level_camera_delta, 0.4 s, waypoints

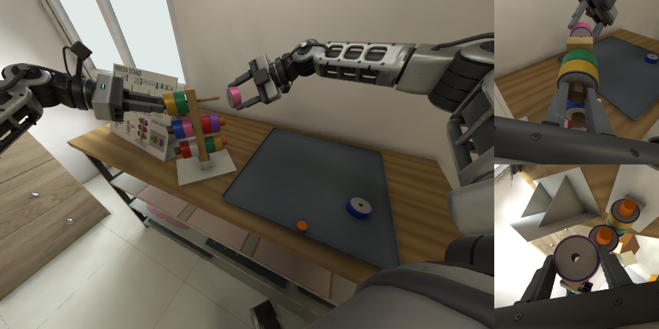R -33 178 504, -86 49 13, 33 75 -58, 55. L -231 170 424, 84 34 41, 35 24 -91, 22. Base. Head -23 42. Camera 415, 0 67 74, 100 0 0

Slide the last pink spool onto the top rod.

R479495487490508507490 L500500500500500500478 B500500500
